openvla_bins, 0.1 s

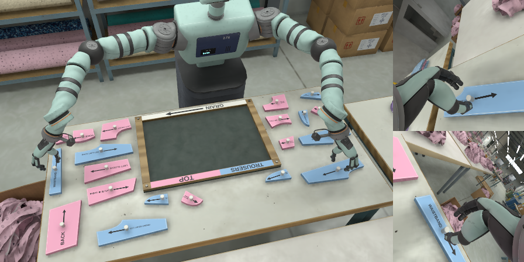R -522 117 1146, 2 65 76, -85 41 -33, 38, tips 13 14 104, 20 64 105, 5 65 105. L 504 114 1125, 2 64 76, -72 -52 46, 38, tips 13 -14 104, 20 -64 105, 5 -65 105. Base. Camera 990, -1 -65 -76

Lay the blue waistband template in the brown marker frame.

129 127 128 128 128 128 119 128 128 128 128 128 128 128 128 128 129 128 128 128 128 128 119 128 128 128 128 128 128 128 128 128 128 128 128
